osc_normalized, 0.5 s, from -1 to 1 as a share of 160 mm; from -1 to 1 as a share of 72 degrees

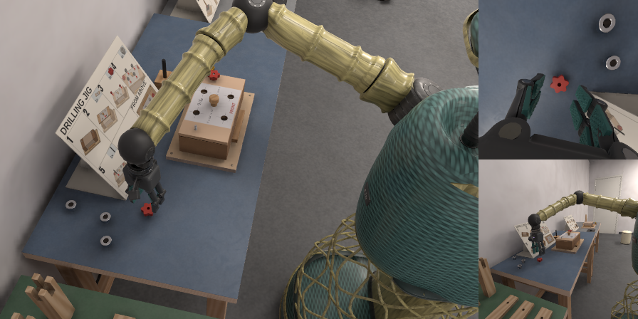R 788 5 82, -1 -1 -100, 94 -35 -1, 58. Base. Camera 560 636 1115, -2 -61 -79, -99 -7 7

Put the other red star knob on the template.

[-0.002, 0.001, -0.080, 0.000, 0.000, 0.000, -0.03, 0.000, 0.000, 0.000]
